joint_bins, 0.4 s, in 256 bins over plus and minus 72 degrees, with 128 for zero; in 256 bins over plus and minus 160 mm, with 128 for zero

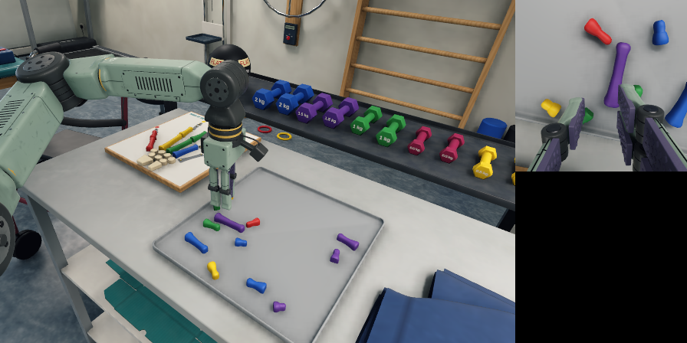R joints -45 103 78 115 73 95 3, 640 -104 70, 0 1 -100, -97 -26 -1, 30. Torso joints 566. Base. Camera 212 -480 511, 68 47 -55, 59 -80 5

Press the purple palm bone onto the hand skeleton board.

132 127 129 130 129 127 133 64 128 128 128 128
